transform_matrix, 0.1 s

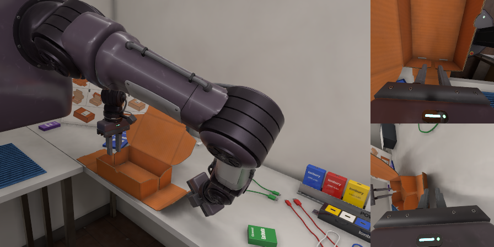R 425 -245 841, 33 66 -67, 0 -71 -70, 16. L 413 116 873, 0 0 -100, -100 -1 0, 28. Base. Camera -207 -679 1387, 74 57 -37, 63 -77 8
right matrix: 0.943 0.001 0.334 0.425 -0.234 -0.709 0.665 -0.245 0.238 -0.705 -0.668 0.841; gripper: 0.016
left matrix: 0.006 -1.000 0.002 0.413 -1.000 -0.006 0.000 0.116 0.000 -0.002 -1.000 0.873; gripper: 0.028
base: 0.000 0.000 0.000

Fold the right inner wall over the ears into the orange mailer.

right matrix: 0.906 0.005 0.424 0.425 -0.325 -0.634 0.702 -0.229 0.272 -0.773 -0.573 0.853; gripper: 0.050
left matrix: 0.007 -1.000 -0.002 0.413 -1.000 -0.007 -0.001 0.117 0.001 0.002 -1.000 0.865; gripper: 0.030
